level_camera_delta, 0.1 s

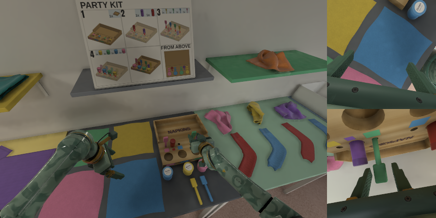R 171 608 447, -19 45 87, -98 1 -21, 42. L -198 538 255, 29 94 18, 53 -1 -85, 110. Base. Head -12 42. Camera 709, 0 67 74, 100 0 0

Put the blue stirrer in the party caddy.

R500500500 B500500500
